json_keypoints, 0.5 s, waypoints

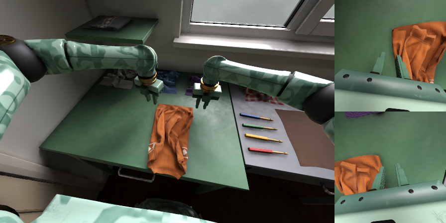R 581 -103 824, 1 0 -100, 0 -100 0, 26. L 553 134 862, 6 -1 -100, -36 -93 -1, 27. Base. Head 8 52. Camera 184 10 1266, 61 8 -79, 14 -99 0
{"right": {"points": [579.9, -103.2, 944.4, 581.5, -79.4, 824.6, 581.4, -125.7, 824.3]}, "left": {"points": [545.5, 135.4, 981.6, 544.2, 112.2, 861.6, 561.1, 156.4, 862.2]}, "base": [0.0, 0.0, 0.000], "head": [0.138, 0.909]}

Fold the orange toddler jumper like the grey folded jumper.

{"right": {"points": [579.9, -103.4, 944.3, 581.5, -79.6, 824.5, 581.4, -125.9, 824.2]}, "left": {"points": [495.0, 204.1, 985.8, 475.3, 182.8, 865.8, 516.0, 223.2, 865.7]}, "base": [0.2, 0.0, 0.000], "head": [0.139, 0.907]}
